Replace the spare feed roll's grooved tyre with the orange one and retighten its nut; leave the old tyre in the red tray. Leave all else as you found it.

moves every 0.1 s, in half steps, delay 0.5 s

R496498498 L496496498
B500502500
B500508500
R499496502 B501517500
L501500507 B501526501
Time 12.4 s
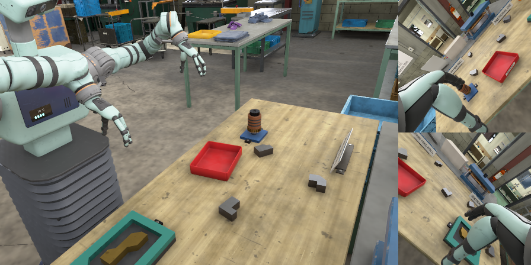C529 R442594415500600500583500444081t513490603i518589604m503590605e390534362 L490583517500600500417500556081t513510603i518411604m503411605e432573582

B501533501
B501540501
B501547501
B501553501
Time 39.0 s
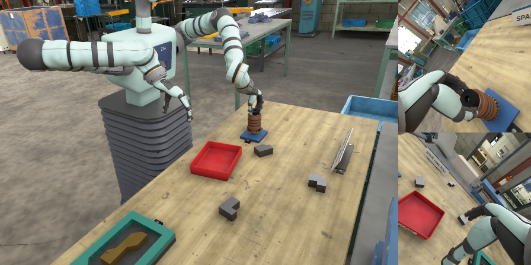C529 R481594446500600500584500445081t513490603i518589604m503590605e388542444 L550622505500600500433500425034t513485604i518438605m503438605e520541551

Lt499503500i499499500
L499498502
Lt499500500
hold
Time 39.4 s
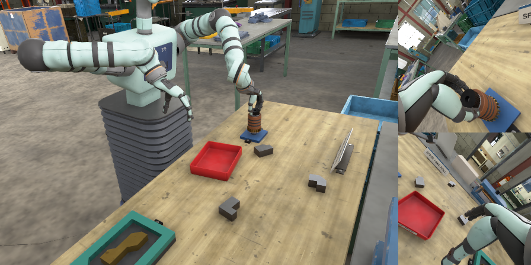C529 R481593446500600500584500445081t513490603i518589604m503590605e388542444 L550621505500600500436500424039t514486604i519434605m503435605e520542550

hold
L500498504500544500500e519484521
L500498504498590499500
L498496504497606501500
L497498503499608502500
L500496500500608500500
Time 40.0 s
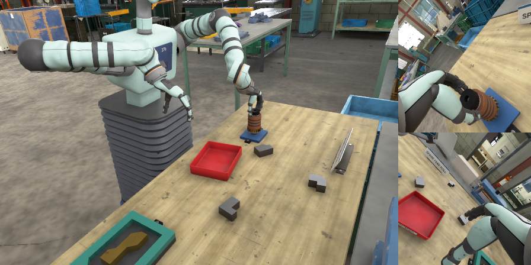C529 R481593446500600500584500445081t513490603i518589604m503590605e388542444 L550622504500600500435500424046t513490604i518432605m503432605e520542550

L502496501500606500500
L501498503497606501500
L500498504497606501500
L500496504500604500500
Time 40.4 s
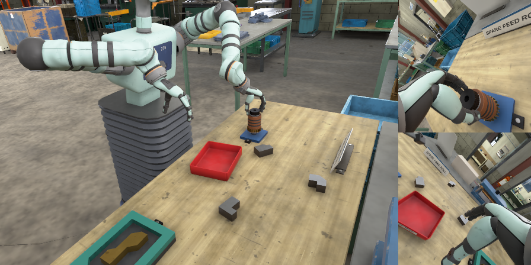C529 R481593446500600500584500445081t513490603i518589604m503590605e388541444 L550622505500600500405500468046t513490604i518432605m503432605e526535559

L502498505499600502500
L503498503499590502500
L504496500497578501500
L503496497498572499500e530578537
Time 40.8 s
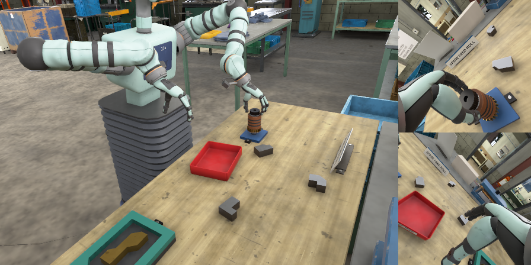C529 R481593446500600500584500445081t513490603i518589604m503590605e388541444 L549622504500600501413499549046t513490604i518432605m503432605e540535577

L502498501500584500500
L504500506499600502500
L502498505497606501500
L498498504497606501500t500497500i500502500m500502500
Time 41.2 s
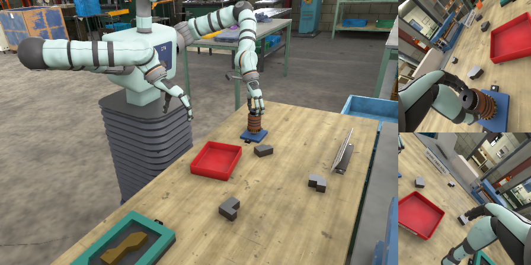C529 R481593446500600500584500445081t513490603i518589604m503590605e388541444 L549622505499600502463498593046t513490604i518432605m503432605e546540590

L496496500500602500500t500492500i500508500m500508500e472554414
L496498500500590500500t500498500i500501500m500501500
L497500503500558500500t500494500i500504500m500502500
L499496502501520498500t500497500i500504500m500504500
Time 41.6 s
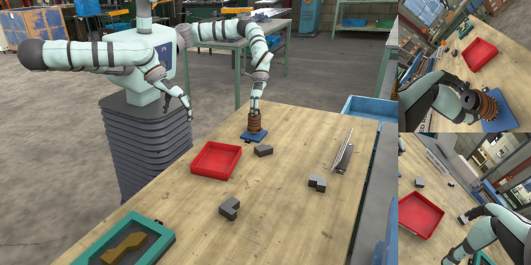C529 R481593446500600500584500445081t513490603i518589604m503590605e388542444 L550622504500600501535499594046t513490604i518432605m503432605e552560595

L498496504502466496500t499501500i500505500
L498498504503416499500i500501500m500505500
L500496504500396500500t500495499i500502499m500499499e530474587
L500498504501392498500t501489499i500506499m501501499
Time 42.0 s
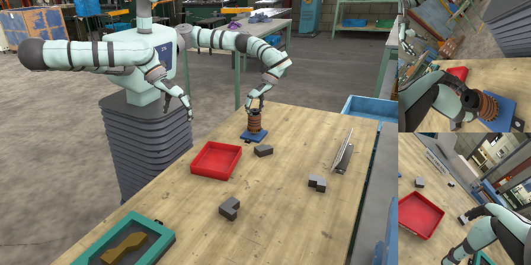C529 R481593446500600500584500445081t513490603i518589604m503590605e388542444 L550622505499600500590501543037t513486604i518436605m503436605e547572580

L501498503501394498500t501486498i500509499m501503499
L499498502498396499500t501489498i499509498e498410519
L499498502497404501500i499509498m500504499
L498496504497414501500
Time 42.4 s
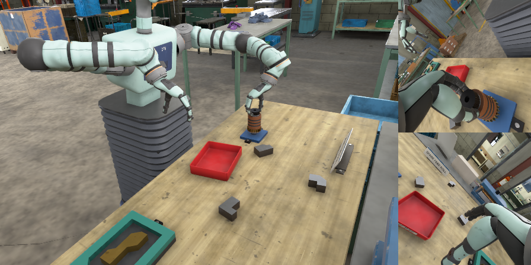C529 R481593446500600500584500445081t513490603i518589604m503590605e388542444 L550622504500600501579500561036t512487605i518438606m503439605e549571586

L498496504500414500500
L498496504500404500500t502489498e482472455
L498496504498396499500
L499496502499392497500
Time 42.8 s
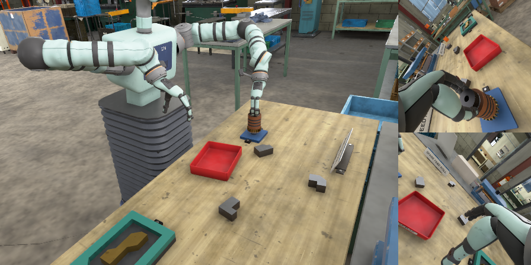C529 R481593446500600500584500445081t513490603i518589604m503590605e388542444 L550622505501600502509498600033t512483604i518438605m504439605e552556597

L499496502501392498500e454478409
L499496502503392499500
L498496504503392499500
L498496504501392498500
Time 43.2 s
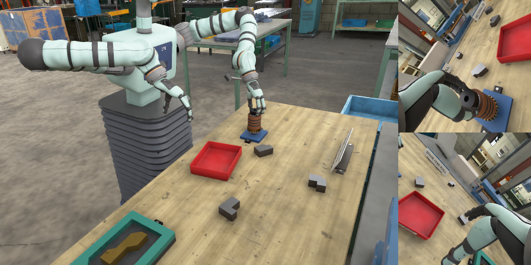C529 R481594446500600500584500445081t513490603i518589604m503590605e388542444 L550622505499600501444499583032t512483604i518438605m504438605e548544590

L498498504501394498500t501493499i500505499m500502500
L498498504502398501500t500498500i500501500m500501500e433520423
L497498503502414501500t500501500i500499500m500499500e426516429
L497496501500454500500i500498500m500498500
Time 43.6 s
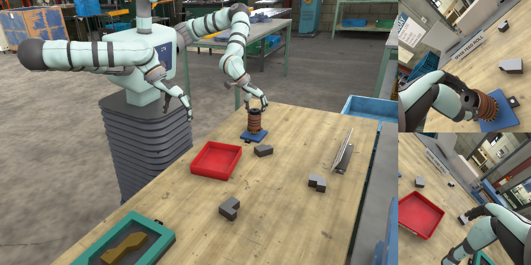C529 R481593446500600500584500445081t513490603i518589604m503590605e388542444 L550622505499600499403499525032t513483604i518438605m504439605e539540572

Lt500501500i500497500m500497500e484506487
Lt500502500i500497500m500497500
Lt500505500i500495500m500495500
Lm500495500
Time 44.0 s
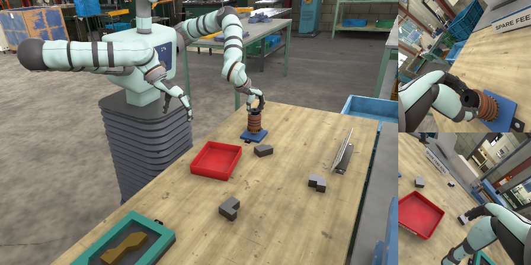C529 R481593446500600500584500445081t513490603i518589604m503590605e388542444 L550622505500600500422500438033t513485604i518438605m504439605e525541555

L497498503500514500500
L498498504500554500500e528482527
L500496504500592500500
L500496504498606499500t501500500
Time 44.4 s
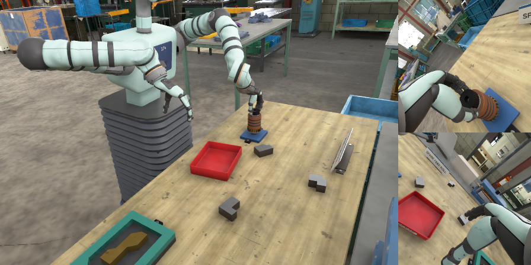C529 R481593446500600500584500445081t513490603i518589604m503590605e388541444 L550621504500600500436500423037t512486604i518436605m503437605e519541550

L498496504498606499500e559484571
L499496502500606500500
L500498500499606502500
L501496503499606502500
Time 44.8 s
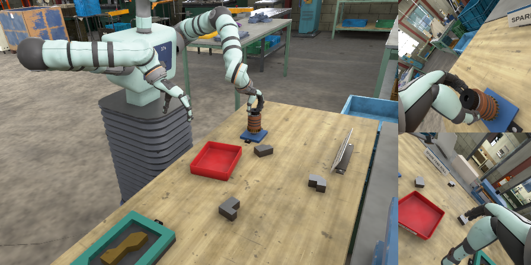C529 R481594446500600500584500445081t513490603i518589604m503590605e388541444 L550622504500600500423500437046t512490604i518431605m503431605e522539553

L500496504497606501500e552524586
L500498504497604501500
L500498504500600500500
L503500503500588500500
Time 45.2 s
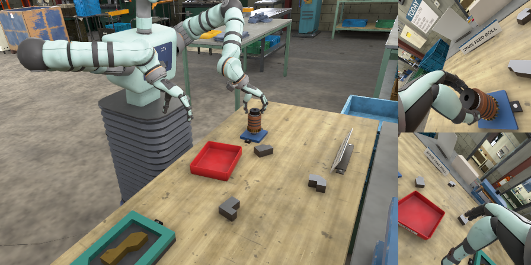C529 R481593446500600500584500445081t513490603i518589604m503590605e388542444 L550622505500600501401500514046t513490604i518431605m503431605e534534569

L504498500497576501500e520538530
L505496498497572501500e534594538
L504498502500586500500
L504500506500602500500
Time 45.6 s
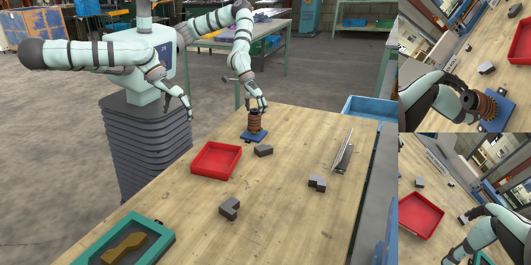C529 R481593446500600500584500445081t513490603i518589604m503590605e388541444 L549621505500600501442499582046t513490604i518431605m503431605e545538587

L500498504499608502500
L495496502499608502500t500496500i499504500m500503500
L496496500499600502500t500491500i499509500m500509500
L497498501500584500500t500497500i500502500m500501500
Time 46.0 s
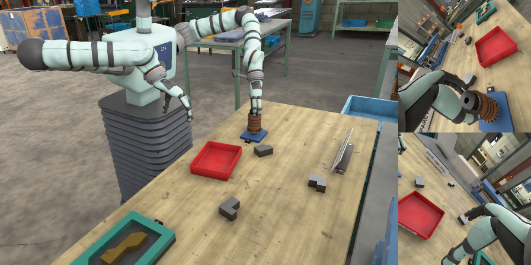C529 R481593446500600500584500445081t513490603i518589604m503590605e388542444 L549621504500600501501499600046t513490604i518431605m503431605e550549595

L497498501501550498500t500493500i500504500m500502500
L497496503501508498500t500501500i500499500m500504500
L498496504501456498500m500505500
L498498504501412498500i500499500m500505500
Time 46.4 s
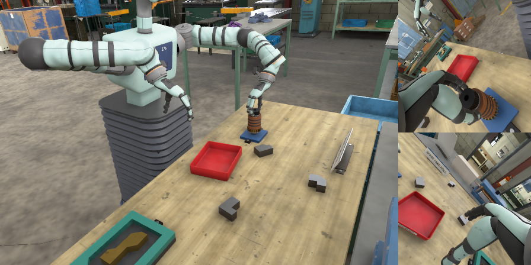C529 R481593446500600500584500445081t513490603i518589604m503590605e388542444 L550621505500600501573500569045t513490604i518432605m503432605e550568588

L500498504501394498500t500495500i500503500m500499500
L500496504500392500500t501490498i500507499m500501499
L499496502498394499500t501486498i500509499m500503499
L497498501498398499500t501488498e495406511
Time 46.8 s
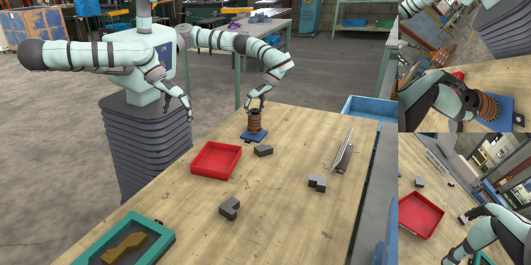C529 R481594446500600500584500445081t513490603i518589604m503590605e388542444 L550621504499600500593501536036t513485605i518437605m503435605e546571578

L497496501498406499500i500508499m500505499
L498496504499416502500t501488498
L498496504499412502500
L499496502500402500500i499508498
